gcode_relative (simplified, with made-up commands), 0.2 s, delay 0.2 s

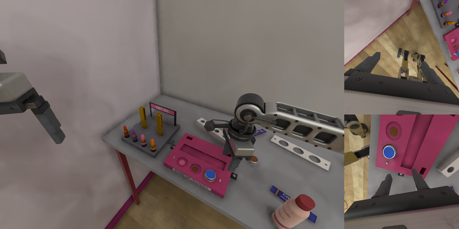R 391 -234 87, 0 0 -100, 99 -15 0, 54. L 342 246 295, 0 -1 -100, 5 -100 1, 110. Base. Camera 126 -10 493, 79 -9 -60, -12 -99 0

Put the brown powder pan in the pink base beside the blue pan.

T1 G91 G1 X11.7 Y-43.6 Z-4.0
T2 G91 G1 X-7.0 Y19.7 Z-13.3 A0.2 B-0.2 C0.4 S110.0
